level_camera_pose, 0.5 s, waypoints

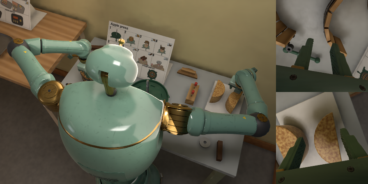R 528 1119 737, 20 94 28, 82 -1 -57, 66. L -298 1098 849, -1 100 0, 41 1 91, 33. Base. Camera 2015, -2 84 55, 100 2 0
R632780434520594528582499443066 L425775462499600500541501591033 B500500500

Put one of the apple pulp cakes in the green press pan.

R629788429520594529582500443066 L425774462
